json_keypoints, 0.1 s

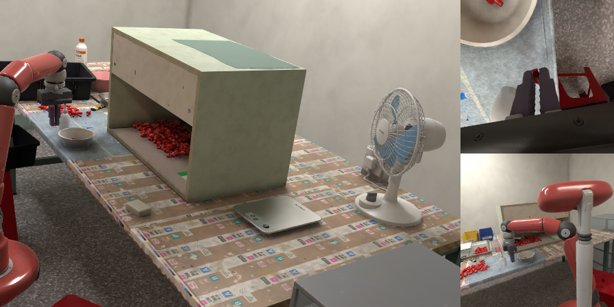R 378 320 51, 0 0 -100, -100 -8 0, 8. Camera -223 -1542 734, 56 74 -36, 82 -56 12
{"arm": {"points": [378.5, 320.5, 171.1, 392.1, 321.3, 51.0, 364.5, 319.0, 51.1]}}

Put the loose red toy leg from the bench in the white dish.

{"arm": {"points": [388.4, 291.8, 194.4, 400.8, 292.7, 74.4, 376.0, 290.6, 74.4]}}
